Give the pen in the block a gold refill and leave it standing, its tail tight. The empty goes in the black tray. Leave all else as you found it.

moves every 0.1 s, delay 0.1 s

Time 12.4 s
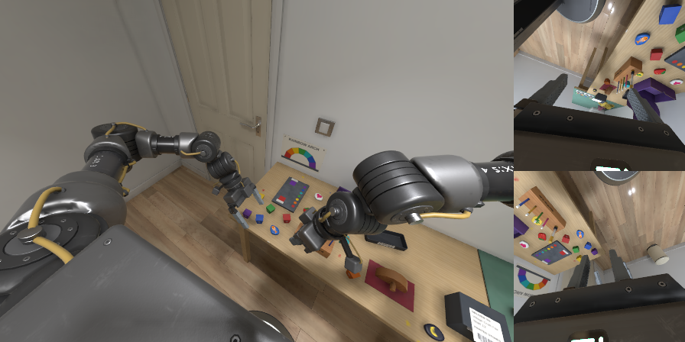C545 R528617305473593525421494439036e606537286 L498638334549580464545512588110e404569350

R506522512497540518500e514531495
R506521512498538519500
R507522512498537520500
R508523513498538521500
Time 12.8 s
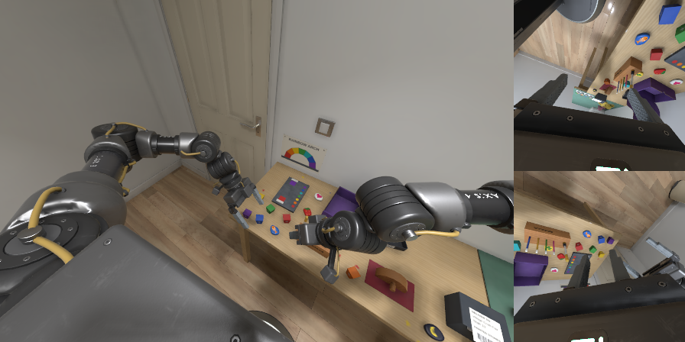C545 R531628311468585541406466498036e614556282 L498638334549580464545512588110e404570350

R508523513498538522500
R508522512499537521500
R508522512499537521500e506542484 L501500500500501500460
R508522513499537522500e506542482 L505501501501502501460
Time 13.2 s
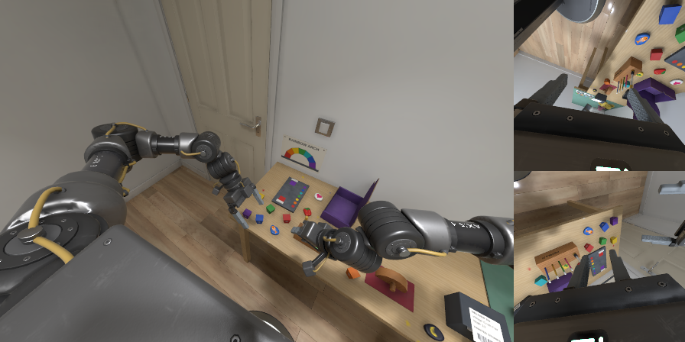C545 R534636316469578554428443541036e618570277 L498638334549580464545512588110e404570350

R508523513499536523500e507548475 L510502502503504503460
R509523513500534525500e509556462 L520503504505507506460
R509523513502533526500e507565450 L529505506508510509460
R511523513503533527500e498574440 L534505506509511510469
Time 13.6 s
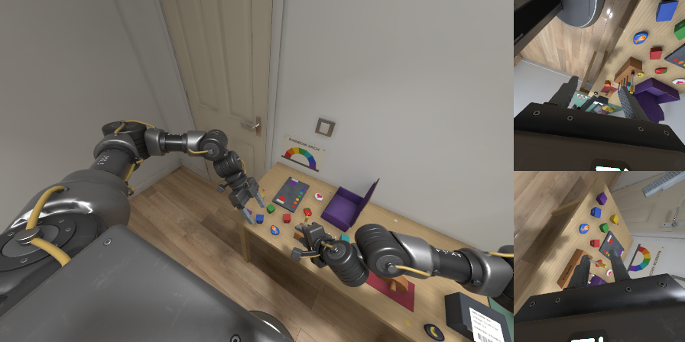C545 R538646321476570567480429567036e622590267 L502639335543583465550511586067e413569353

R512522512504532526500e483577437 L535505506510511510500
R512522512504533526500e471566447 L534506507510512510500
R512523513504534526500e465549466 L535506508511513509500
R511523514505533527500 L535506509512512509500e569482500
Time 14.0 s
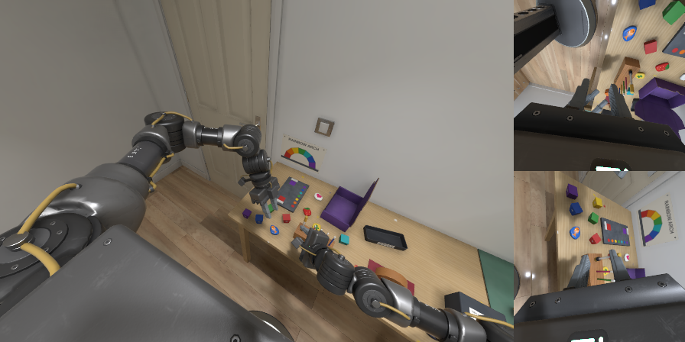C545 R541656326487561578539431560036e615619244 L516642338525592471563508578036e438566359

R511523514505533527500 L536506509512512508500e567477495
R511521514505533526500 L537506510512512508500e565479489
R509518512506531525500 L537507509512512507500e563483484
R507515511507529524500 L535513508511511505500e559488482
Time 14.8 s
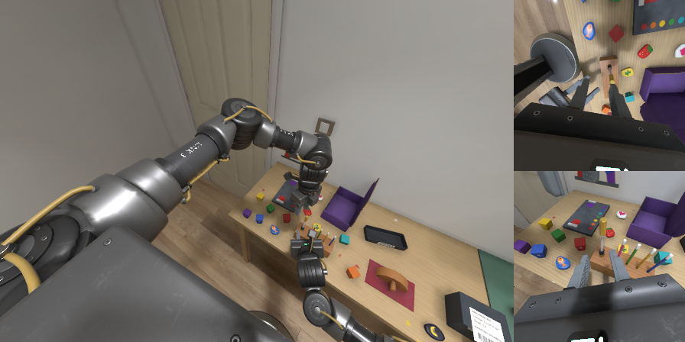C545 R550672336521551583598487484036e581640235 L548652346501600496585502553036e494557346

R502503505504511509500 L515514503503504500500
R500501502502505505500 L507507501
hold
hold
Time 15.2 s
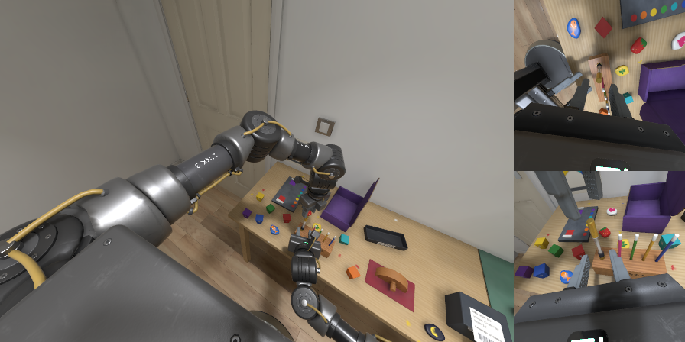C545 R550674338526550583595500470036e577641235 L553657347500600500587500549036e499560343

hold
R501501503500500500490 L500503500500500500488
R502503507 L500506500
R504507513 L500511500
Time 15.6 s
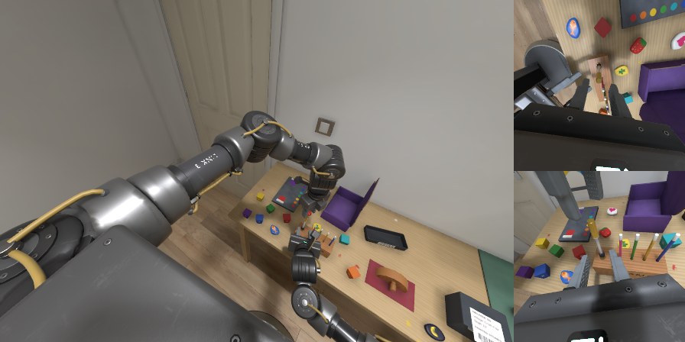C545 R551674339526550583595500470027e577641235 L553658347500600500587500549032e499561342

R505510517 L500515500
R506512519 L499518499
R506512519e497494512 L499518500
R505508514500500500500e498494510 L500514500
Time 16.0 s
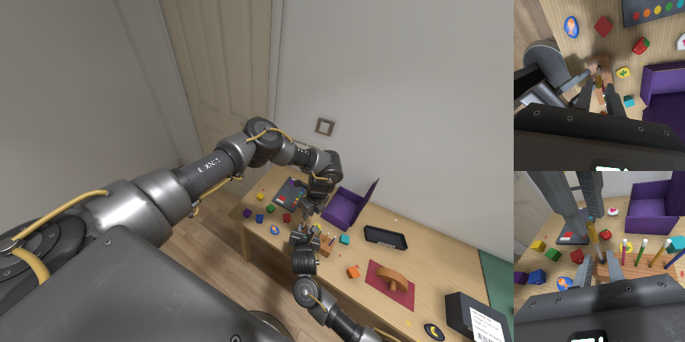C545 R553678345526550583595500470026e576640238 L553663347500600500587500549024e500564341

R503505509 L500509500
hold
R500500501
hold
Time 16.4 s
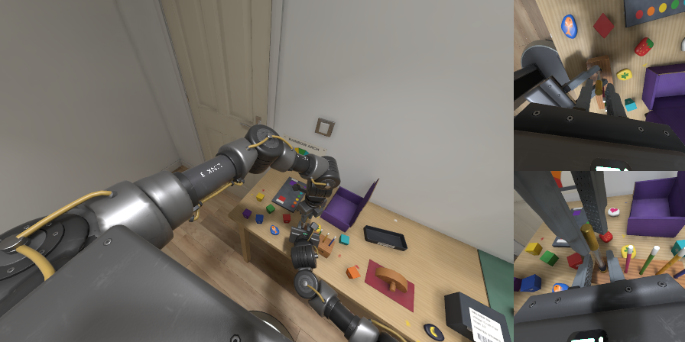C545 R554681349526550583595500470026e575639241 L553668347500600500587500549024e501568340

R500500500500500500480 L500500500500500500482
hold
hold
hold
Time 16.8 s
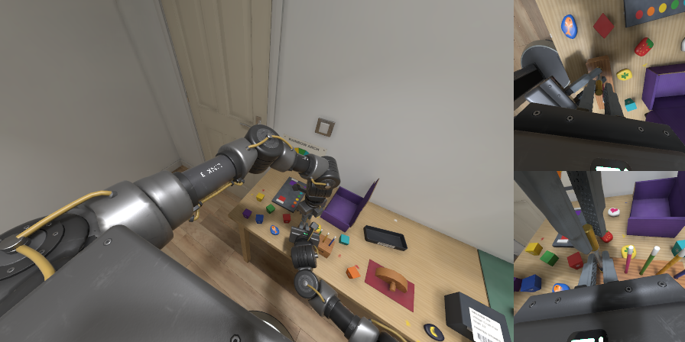C545 R554681349526550583595500470011e575639241 L553668347500600500587500549012e501568340

hold
hold
hold
hold
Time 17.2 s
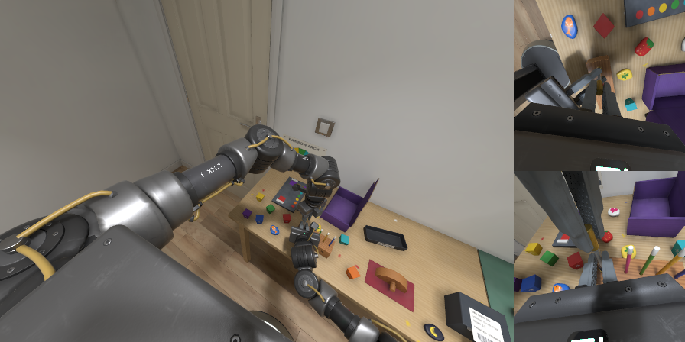C545 R554681349526550583595500470011e575639241 L553668347500600500587500549012e501568340

L500500499500478500500
L500500499500455500500
L500500500500446500500
L500500500500445500500
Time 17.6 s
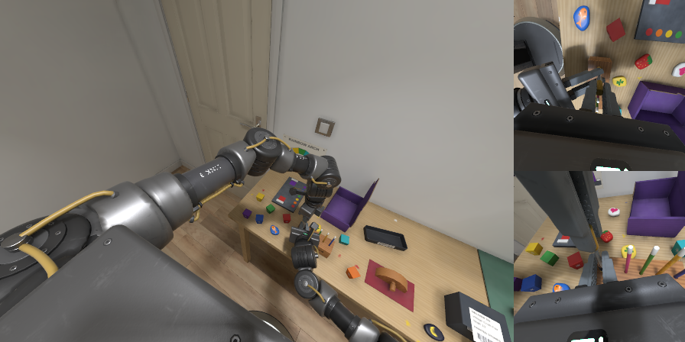C545 R554681349526550583595500470011e575639241 L553668347500600500552500585012e500571340

L500499500500445500500
L501499500500445500500
L501498500500445500500
L501498500500445499500
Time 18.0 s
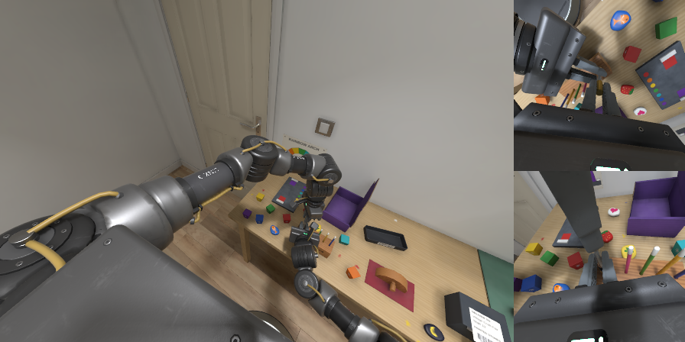C545 R554681349526550582595500470011e575639241 L553668347499600500485500599012e499575340

L500498500500445499500e497504502
L500499500500445500500e498498501
L500498500500445500500e500497501
L501498500500446500500
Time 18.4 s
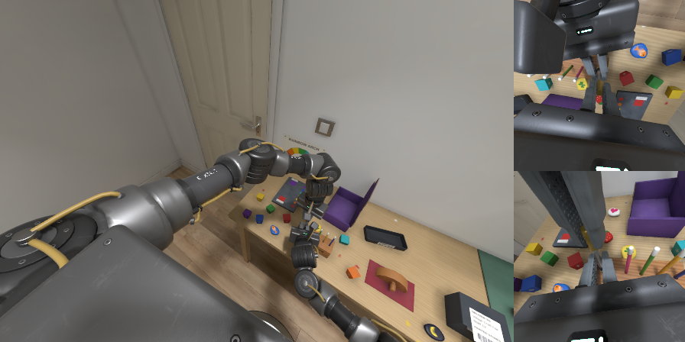C545 R554681349526550583595500470011e575639241 L553668347500600500419500558012e498577340

L501499500500445500500e499500500
L500499500500444500500
L500498500500445500500e499498501
L500499500500445500500e500496501
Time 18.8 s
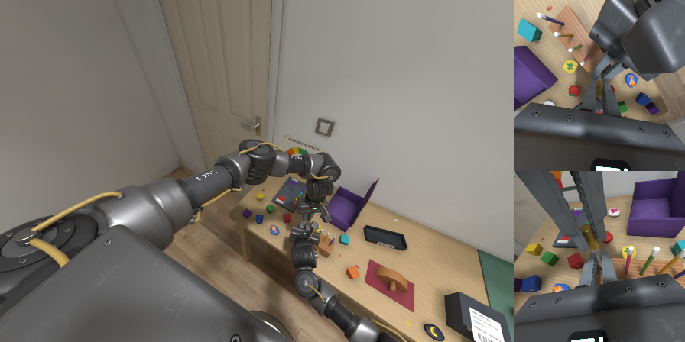C545 R554681349526550583595500470011e575639241 L553668347500600500404500473012e497578340

L500499500501445500500
L500499500501445500500e499500500
L500499500500445500500e500498500
L500498501500444500500e500498500
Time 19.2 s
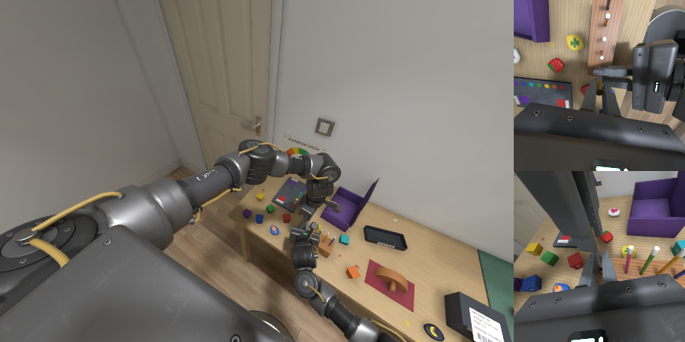C545 R554681349526550583595500470011e575639241 L553668347500600500452500412012e498578340

L500499500500445500500e500500500
L500499500500446500500e500499500
L500499500500445500500e500499500
L500499500500444500500e500499500
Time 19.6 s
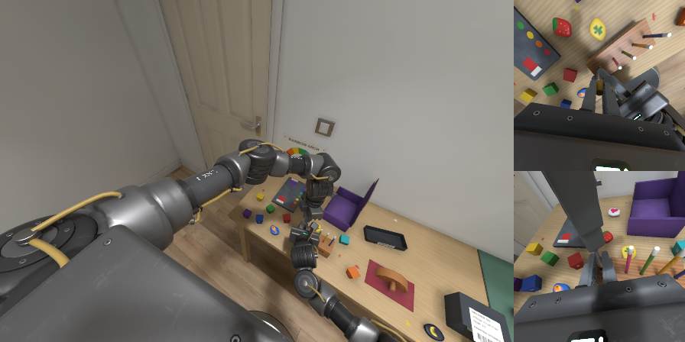C545 R554681349526550583595500470011e575639241 L553668347500600500519500402012e498578340

L500499500500445500500e499497501
L500498500500449500500
L500498500500467500500
hold
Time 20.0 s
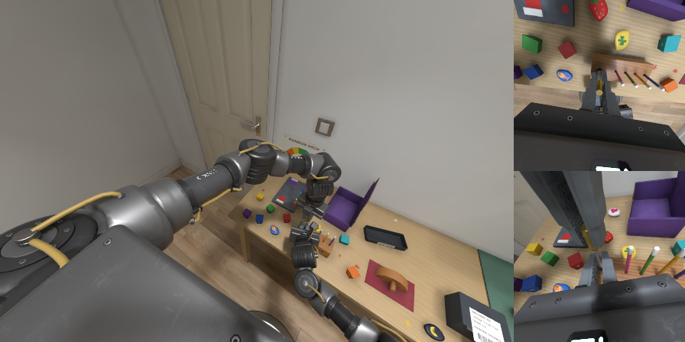C545 R554681349526550583595500470011e575639241 L553667347500600500583500444012e497578340

hold
hold
L500500500500500500500
hold
hold
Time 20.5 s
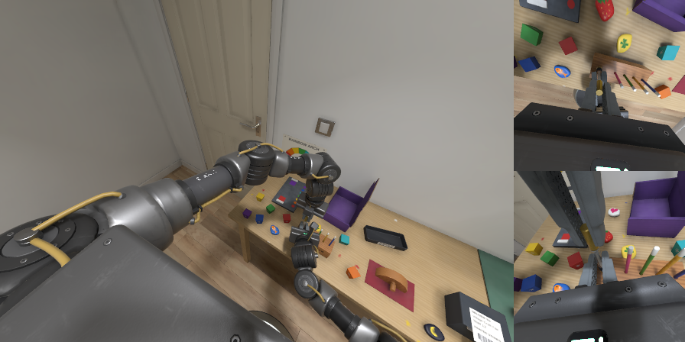C545 R554681349526550583595500470011e575639241 L553668347500600500583500445012e498578340

hold
L500500500
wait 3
L500499500500501500510
L500498500500505500500
L500499500501523500500
L500500500501544500500
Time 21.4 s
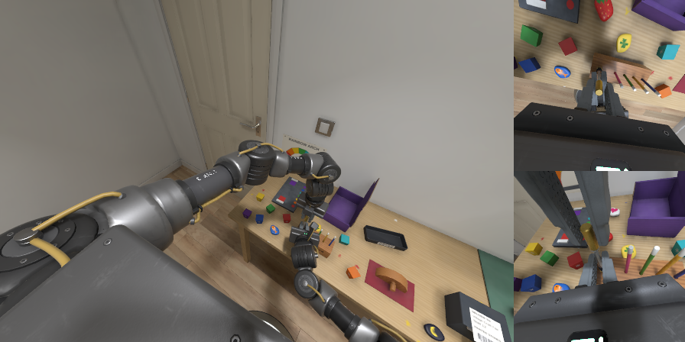C545 R554681349526550583595500470011e575639241 L554667347500600500580500440022e498577340

L500501500500555500500
L500501499500557500500
L500500499500556500500e503486502
L500500500500557500500
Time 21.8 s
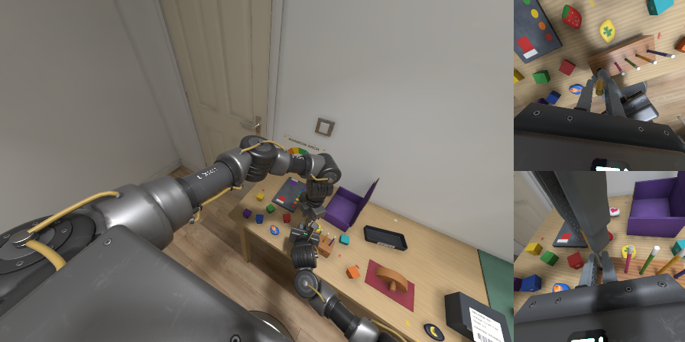C545 R554681349526550583595500470011e575639241 L553668347500600500525500403022e498575341

L500500500500557500500
L500500500500557500500
L500499500500557500500e507485499
L500499500500556500500
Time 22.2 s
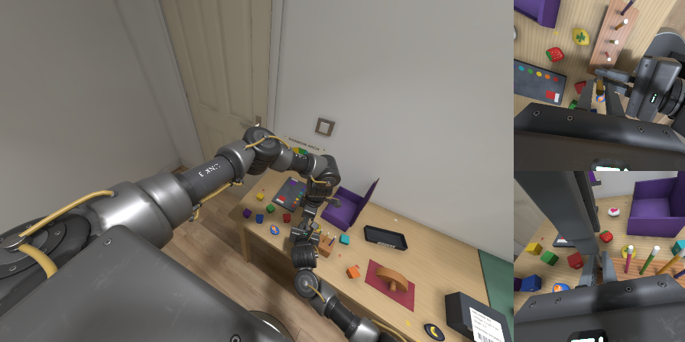C545 R554680349526550583595500470011e575639241 L553667347500600500446500416022e500569341

L500499500500557500500
L500500499500556500500
L500500500500556500500e501497499
L500500500500556500500e500502500
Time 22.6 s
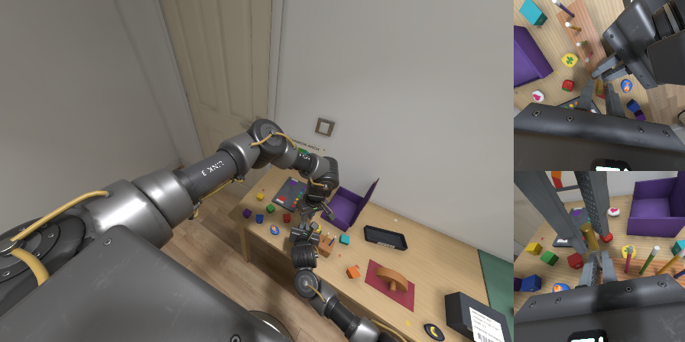C545 R554681349526550583595500470011e575639241 L553667347500600500402500482022e503563340

R500500500 L500500500500556500500e499502500
L500500500500556500500e500500499
L500500500500557500500e500499499
L500500500500557500500e500498499
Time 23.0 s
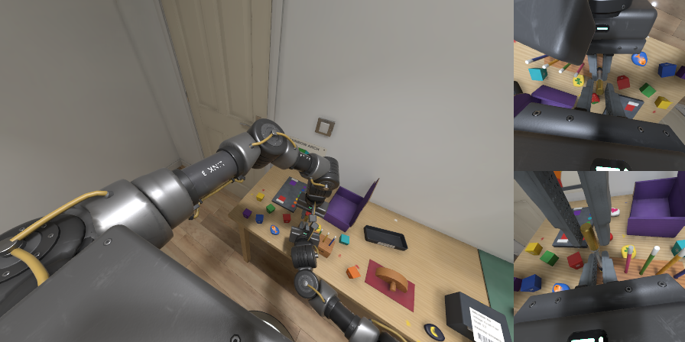C545 R554681349526550583595500470011e575639241 L553667347500600499419500559022e503563340

L500500500500557500500e499501500
L500500500500557500500e499501500
L500500500500556500500e499501500
L500499500500557500500e500497499
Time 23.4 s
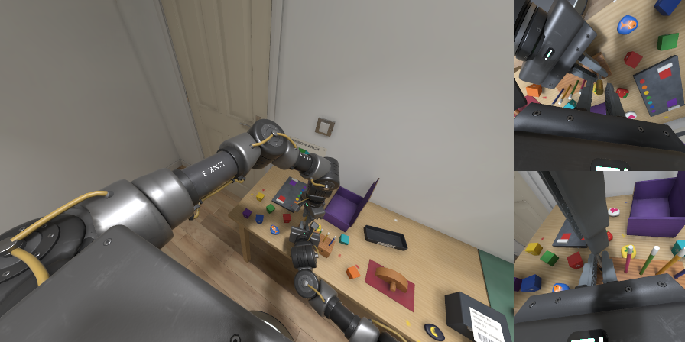C545 R554681349526550583595500470011e575639241 L553667347500600500488500599022e503563340

L500500500500557500500e500497499
L500500500500552500485e499500500
L500500499500533500500
L500500500500508500500
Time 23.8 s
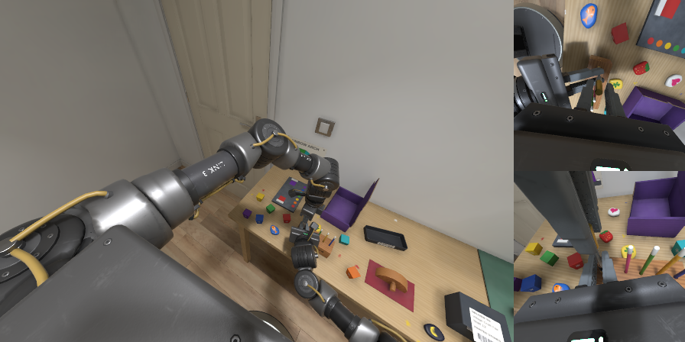C545 R554681349526550583595500470011e575639241 L553667347500600500568500573019e503563340

L500500501500478500500
L500500500500456500500
L500500500500444500500
L500500500500443500500
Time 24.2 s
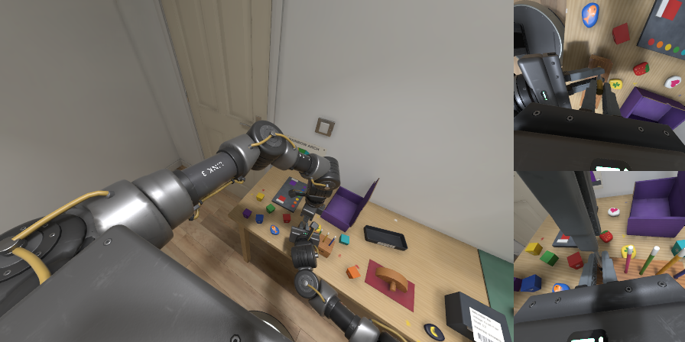C545 R554681349526550583595500470011e575639241 L553667347500600500545500589012e502565340

L500499500500443500500
L500499500500443500500
L500499500500443499500
L500498500500443499500
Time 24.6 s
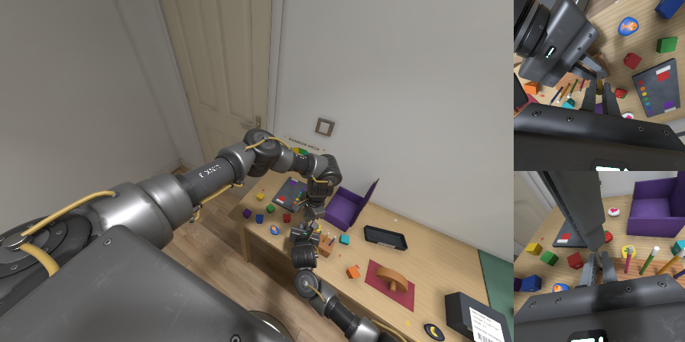C545 R554681349526550583595500470011e575639241 L553667347500600500465500593012e500571340

L500498500500443500500
L500498500500443500500
L500499500500443500500e498506499
L500499500500443500500e499500500
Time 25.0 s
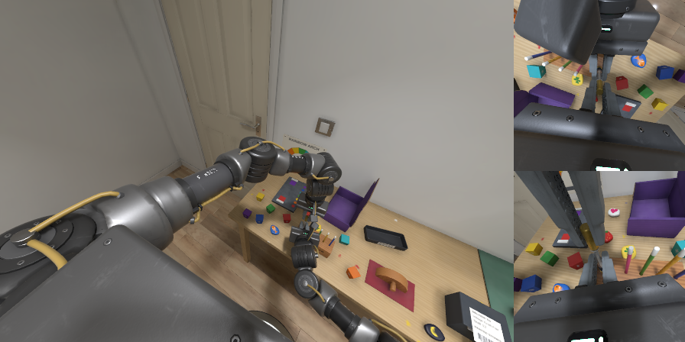C545 R554680349526550583595500470011e575639241 L553667347500600500407500537012e498577340

L500499500500442500500e498497501
L500499500500442500500e498498501
L500498500500442500500e499497501
L500498500500442500500e501499500
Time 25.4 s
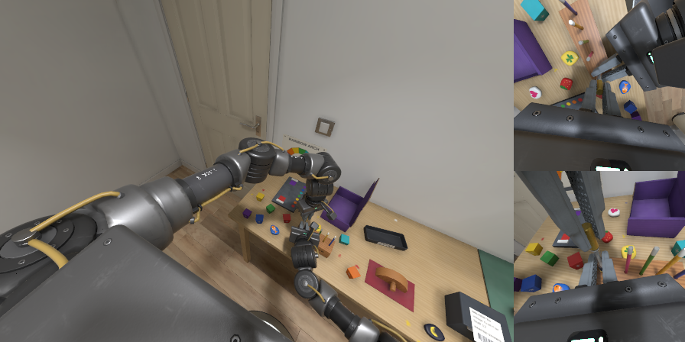C545 R554680349526550583595500470011e575639241 L553667347500600500410500457012e498577340

L500499500500442500500e500500500
L500499500500443500500e500500500
L500499500501443500500e500500500
L500499500501443500500e500500500
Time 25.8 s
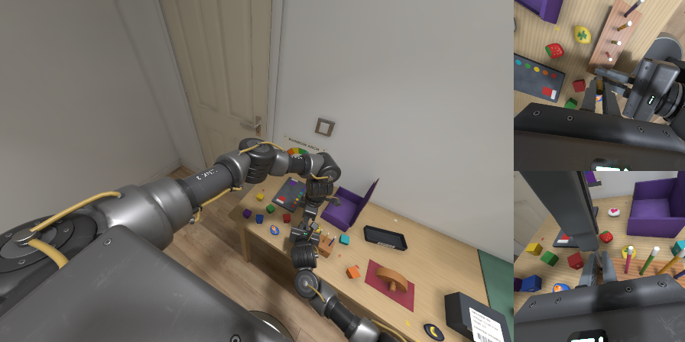C545 R554681349526550583595500470011e575639241 L553667347500600500471500404012e498577340

L500499500500442500500e500499500
L500499500500443500500e502498500
L500499500500443500500
L500498500500447500500e499504500
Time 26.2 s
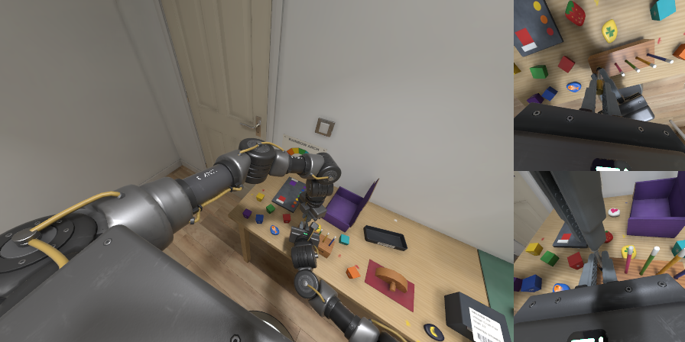C545 R554681349526550583595500470011e575639241 L553667347500600500560500420012e498577340

L500499500500466500500
L500499501500486500500
hold
hold
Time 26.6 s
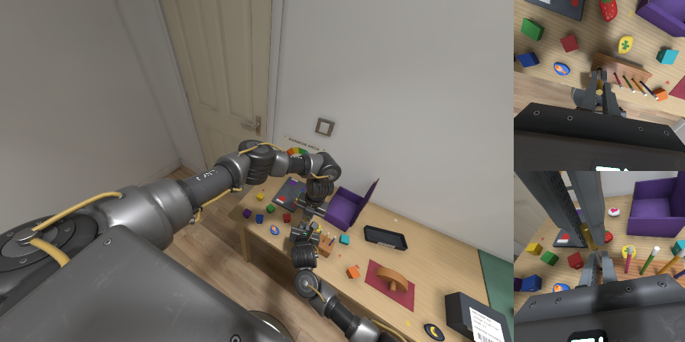C545 R554681349526550583595500470011e575639241 L553667347500600500587500451012e497578340

L500498500501501500510
L500498500501506500500
L500499500500524500500
L500501499500545500500
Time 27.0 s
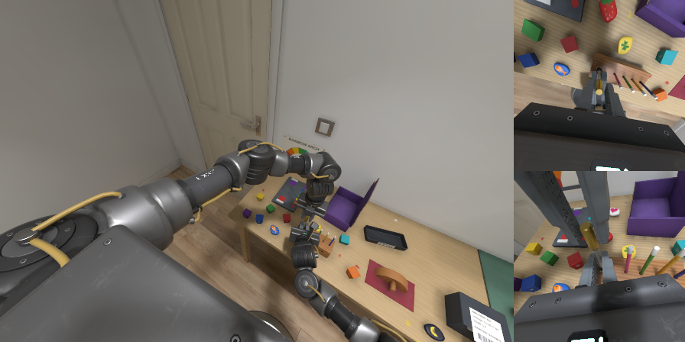C545 R554681349526550583595500470011e575639241 L553667347500600500586500448022e497578340

L500502499500555500500
L500502499500557500500
L500500500500558500500e506485501
L500500500500558500500
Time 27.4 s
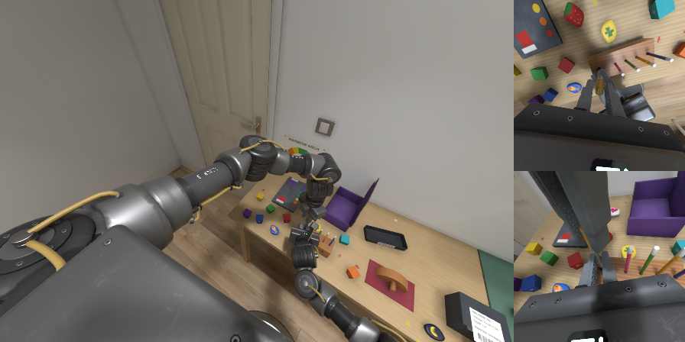C545 R554681349526550583595500470011e575639241 L553667347500600500521500402022e499573341

L500499500500558500500
L500500499500557500500
L501499500500558500500
L500500500500558500500e507484498
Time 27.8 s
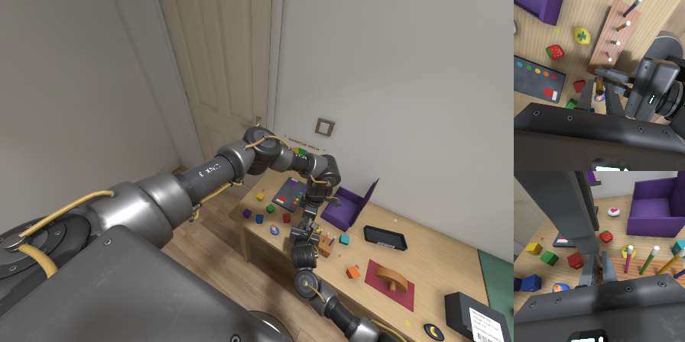C545 R554681349526550583595500470011e575639241 L553667347500600500451500413022e500569341

L500500500500558500500
L500500500500557500500e504491498
L500500500500557500500e501497499
L500500500500557500500e499500500
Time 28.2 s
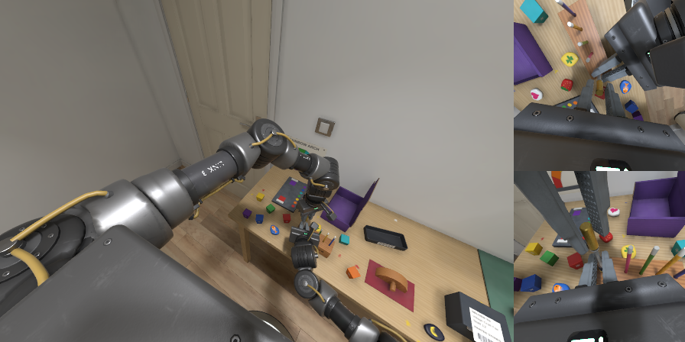C545 R554681349526550583595500470011e575639241 L553667347500600500402500479022e503563340

L500500500500557500500e499501500
L500500500500558500500e499498499
L500500500500557500500e499499499
L500500500500558500500e499499499
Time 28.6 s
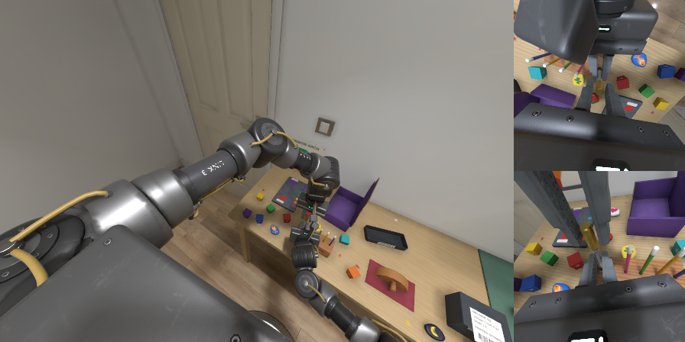C545 R554680349526550583595500470011e575639241 L553667347500600500418500557022e503563340

L500500500500557500500e499501500
L500499500500558500500e500500500
L500500500500557500500e499500500
L500500500500558500500e500497499
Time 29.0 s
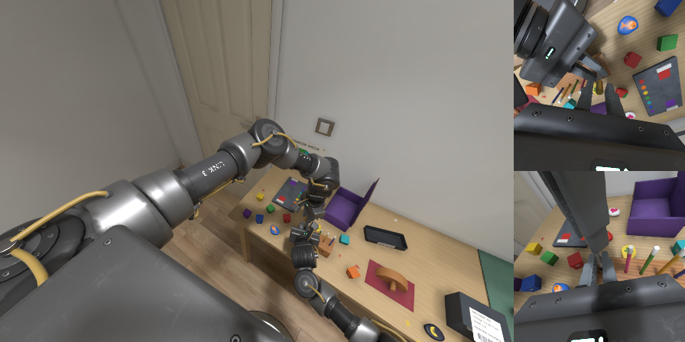C545 R554681349526550583595500470011e575639241 L553667347500600500487500599022e503563340

L499500500500558500500e500501501
L500499500500553500485e499502501
L500500500500533500500
L500500500500509500500
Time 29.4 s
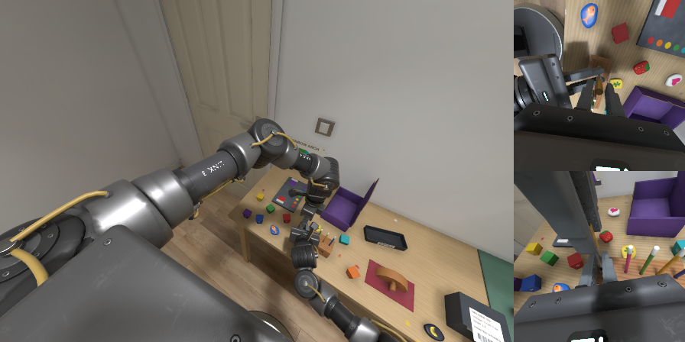C545 R554681349526550583595500470011e575639241 L553667347500600500563500578022e503563340

L500500500500479500500
L500500500500455500500
L500500500500444500500
L500500500500443500500
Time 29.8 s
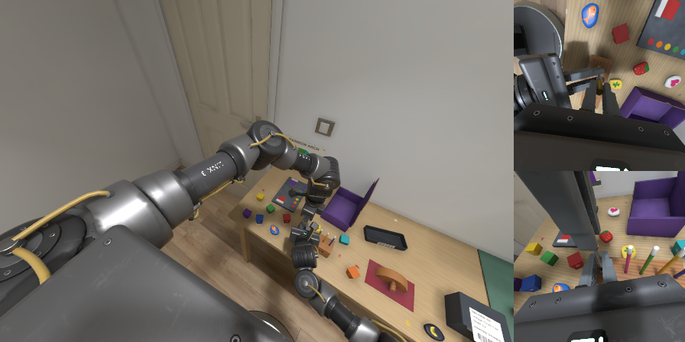C545 R554681349526550583595500470011e575639241 L553667347500600500536500593012e501567340

L500500500500443499500
L500499500500443499500
L500499500500443500500
L500498500500442500500
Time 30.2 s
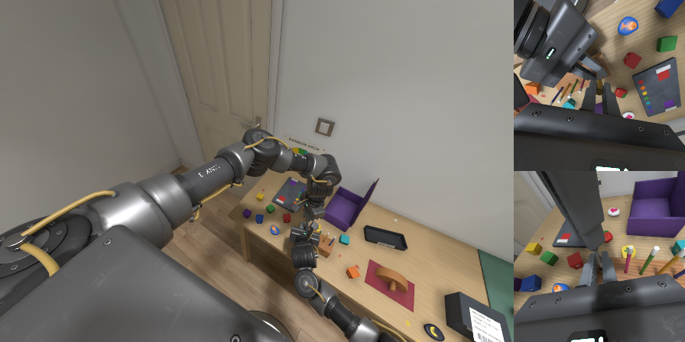C545 R554681349526550583595500470011e575639241 L553667347500600500456500590012e499573341

L500499500500442500500
L500499500500443499500
L500499500500443499500e498504501
L500499500500442500500e500498500
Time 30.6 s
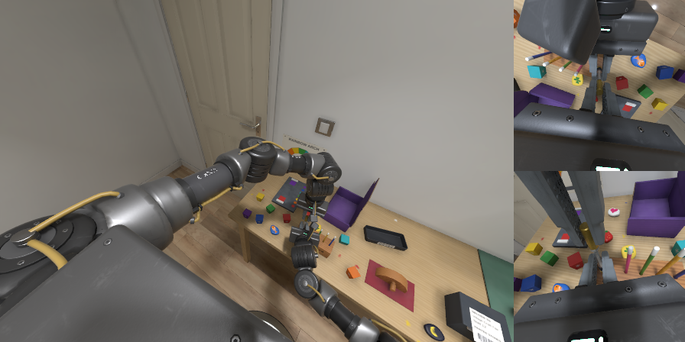C545 R554681349526550583595500470011e575639241 L553667347500600500404500528012e497577341

L500499500500443500500e502499500
L501499500500443500500e500501500
L500499500500443500500e500498501
L500499500500443500500e500496501
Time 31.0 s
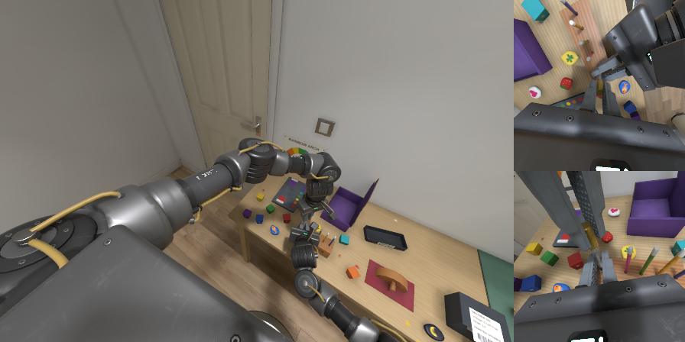C545 R554681349526550583595500470011e575639241 L553667347500600500410500456012e498577340

L500498500501443500500
L500498500501442500500e500500500
L500499500500442500500e499496501
L500499500500443500500
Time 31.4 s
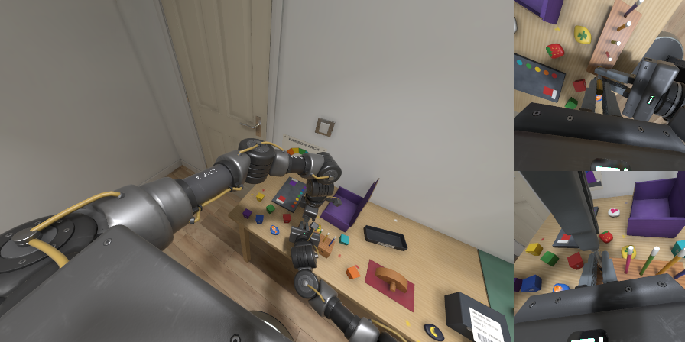C545 R554681349526550583595500470011e575639241 L553667347500600500471500404012e498577340

L500499500500443500500e500500500
L500499500500443500500e500497500
L500499500500442500500
L500499500500446500500e499505499
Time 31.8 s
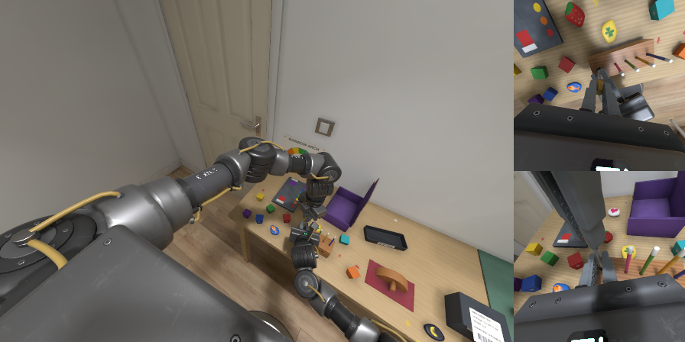C545 R554681349526550583595500470011e575639241 L553667347500600500551500414012e498576340

L500499500500466500500
L500499500500487500500
L500499500
hold
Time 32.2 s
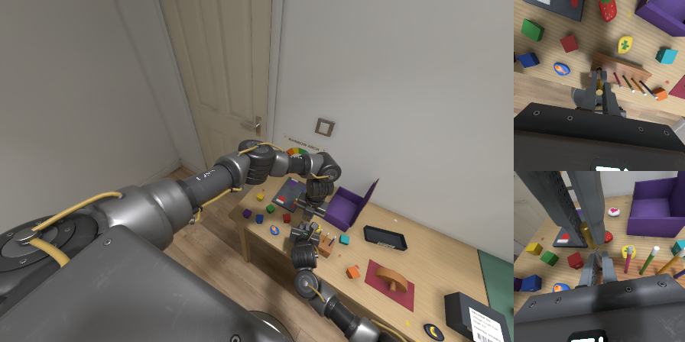C545 R554681349526550583595500470011e575639241 L553667347500600500587500450012e497578340

L500499500500500500510
hold
L500499500500505500500
L499499500500524500500
L499501500500545500500
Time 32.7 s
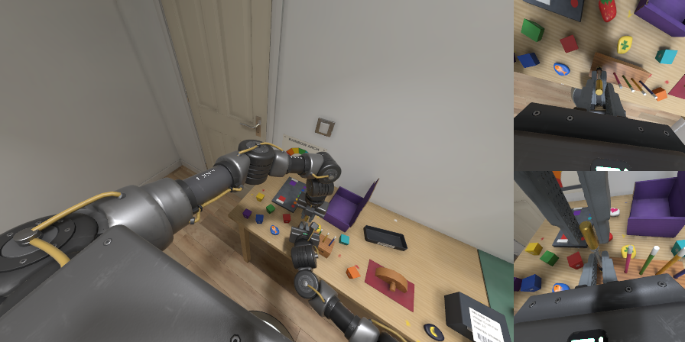C545 R554681349526550583595500470011e575639241 L554667347500600500585500448022e497578340

L500501500500556500500
L501501499500557500500
L501500500500557500500e505485501
L500500500500557500500
